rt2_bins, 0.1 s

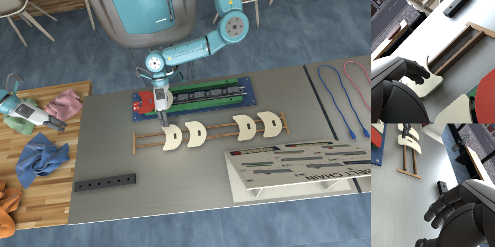R 446 -397 153, 0 0 -100, 59 81 0, 27, tips 15 26 124, 23 68 125, 6 68 125. L 399 -2 46, 0 0 -100, -100 1 0, 96, tips 15 24 117, 22 -114 119, 4 -115 120. Base. Camera 751 121 736, -38 -5 -93, 11 99 -10

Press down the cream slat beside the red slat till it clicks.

0 128 128 128 128 128 128 181 128 128 128 128 128 128 128 128 128 128 128 123 128 128 128 0 128 128 128 128 128 128 128 128 128 128 128 128
